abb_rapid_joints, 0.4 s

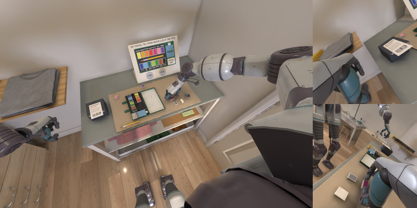R joints 77 57 -104 85 128 -52 -95, 569 -298 15, 0 4 -100, -17 98 4, 12, tips 24 35 133, 26 80 135, 9 54 89. L joints -2 83 -20 124 32 -47 62, 483 441 112, -1 0 -100, -100 -8 1, 17, tips 24 -32 133, 26 -84 135, 8 -54 93. Torso joints 565. Camera 99 -22 733, 53 -17 -83, -31 -95 0
T_ROB_R: MoveAbsJ [77.1,56.5,-103.6,85.3,127.7,-52.0,-95.4], vmax, fine, tool0;
T_ROB_R: g_MoveTo 11.5;
T_ROB_R: Set_thumb [24.3,34.8,133.1];
T_ROB_R: Set_index [26.0,79.6,135.2];
T_ROB_R: Set_middle [8.9,53.9,89.3];
T_ROB_L: MoveAbsJ [-2.3,82.7,-20.0,123.9,32.1,-47.0,61.9], vmax, fine, tool0;
T_ROB_L: g_MoveTo 16.9;
T_ROB_L: Set_thumb [24.3,-32.0,132.9];
T_ROB_L: Set_index [25.7,-84.0,134.9];
T_ROB_L: Set_middle [8.4,-54.4,92.9];
Set_torso [565.2];

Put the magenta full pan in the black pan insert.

T_ROB_R: MoveAbsJ [80.6,56.5,-105.3,88.4,126.3,-51.7,-89.9], vmax, fine, tool0;
T_ROB_R: g_MoveTo 0.0;
T_ROB_R: Set_thumb [24.3,40.3,131.2];
T_ROB_R: Set_index [26.6,74.1,133.2];
T_ROB_R: Set_middle [8.9,54.3,82.9];
T_ROB_L: MoveAbsJ [-2.3,82.6,-20.1,123.7,32.2,-46.9,61.7], vmax, fine, tool0;
T_ROB_L: g_MoveTo 17.2;
T_ROB_L: Set_thumb [24.2,-31.7,133.0];
T_ROB_L: Set_index [25.7,-84.2,134.9];
T_ROB_L: Set_middle [8.4,-54.4,92.8];
